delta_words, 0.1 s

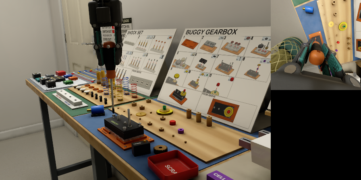R -75 86 742, 0 100 1, 100 0 -7, 30. Camera 291, -1 24 97, 100 6 0

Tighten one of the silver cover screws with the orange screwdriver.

R left 1 down 9 cw 3 close 9
